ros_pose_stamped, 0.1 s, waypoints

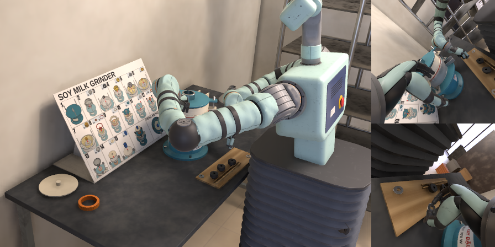R 337 -64 43, 0 0 -100, -39 92 0, 9, tips 14 24 91, 15 52 92, 5 38 53. L 442 170 254, 3 -17 -98, -17 97 -17, 67, tips 12 0 105, 18 -79 106, 3 -79 106. Base. Camera -315 1410 978, 45 -76 -46, -85 -53 5
right_pose: {position: {x: 0.3373, y: -0.0642, z: 0.0430}, orientation: {x: 0.199, y: -0.980, z: 0.002, w: 0.000}}
right_gripper: {position: 0.0087}
right_thumb: {thumb_x: 0.0144, thumb_y: 0.0239, thumb_z: 0.0909}
right_index: {index_x: 0.0147, index_y: 0.0523, index_z: 0.0918}
right_middle: {middle_x: 0.0053, middle_y: 0.0379, middle_z: 0.0530}
left_pose: {position: {x: 0.4420, y: 0.1695, z: 0.2542}, orientation: {x: -0.088, y: 0.992, z: -0.087, w: 0.007}}
left_gripper: {position: 0.0669}
left_thumb: {thumb_x: 0.0124, thumb_y: 0.0005, thumb_z: 0.1046}
left_index: {index_x: 0.0178, index_y: -0.0789, index_z: 0.1056}
left_middle: {middle_x: 0.0034, middle_y: -0.0791, middle_z: 0.1059}
base: {forward: 0.0000, left: 0.0000, turn_left: 0.000}

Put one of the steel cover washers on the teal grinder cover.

right_pose: {position: {x: 0.3639, y: -0.1065, z: 0.1030}, orientation: {x: 0.150, y: -0.989, z: 0.004, w: 0.016}}
right_gripper: {position: 0.0000}
right_thumb: {thumb_x: 0.0154, thumb_y: 0.0319, thumb_z: 0.0876}
right_index: {index_x: 0.0157, index_y: 0.0446, index_z: 0.0879}
right_middle: {middle_x: 0.0053, middle_y: 0.0381, middle_z: 0.0525}
left_pose: {position: {x: 0.4413, y: 0.1700, z: 0.2547}, orientation: {x: -0.088, y: 0.992, z: -0.087, w: 0.008}}
left_gripper: {position: 0.0667}
left_thumb: {thumb_x: 0.0125, thumb_y: 0.0003, thumb_z: 0.1046}
left_index: {index_x: 0.0183, index_y: -0.0793, index_z: 0.1055}
left_middle: {middle_x: 0.0035, middle_y: -0.0795, middle_z: 0.1058}
base: {forward: 0.0001, left: 0.0002, turn_left: 0.000}
